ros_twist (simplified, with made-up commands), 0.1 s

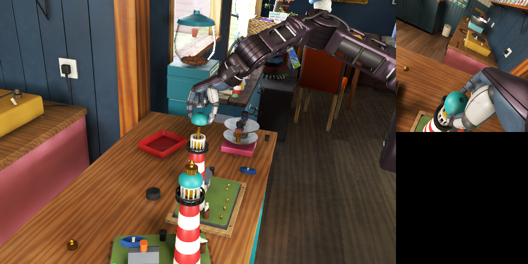R 534 174 296, 0 24 -97, 100 0 0, 27, tips 13 11 104, 12 64 105, 6 38 53, -9 36 48, -19 35 43. Base. Camera 129 882 652, 45 -78 -44, -85 -52 5

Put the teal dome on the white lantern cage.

twist: {linear: {x: 0.000, y: 0.000, z: 0.000}, angular: {x: 0.00, y: 0.00, z: 0.00}}
gripper: {position: 0.012}
thumb: {thumb_x: 0.000, thumb_y: 0.000, thumb_z: 0.000}
index: {index_x: 0.000, index_y: 0.000, index_z: 0.000}
middle: {middle_x: 0.000, middle_y: 0.000, middle_z: 0.000}
ring: {ring_x: 0.000, ring_y: 0.000, ring_z: 0.000}
little: {little_x: 0.000, little_y: 0.000, little_z: 0.000}
cmd_vel: {linear: {x: 0.000, y: 0.000}, angular: {z: 0.00}}
